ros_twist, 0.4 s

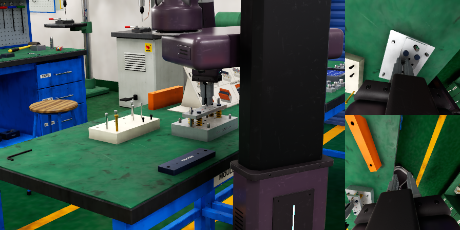R 329 -453 179, 1 0 -100, -63 -78 -1, 26. L 404 -76 100, 0 -1 -100, -76 -65 0, 10. Base. Camera -1123 713 487, 89 -38 -25, -40 -92 -2

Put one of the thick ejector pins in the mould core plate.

right_twist: {linear: {x: 0.000, y: 0.000, z: 0.000}, angular: {x: 0.00, y: 0.00, z: 0.00}}
right_gripper: {position: 0.026}
left_twist: {linear: {x: 0.000, y: 0.001, z: -0.009}, angular: {x: 0.00, y: 0.00, z: 0.00}}
left_gripper: {position: 0.000}
cmd_vel: {linear: {x: 0.000, y: 0.000}, angular: {z: 0.000}}
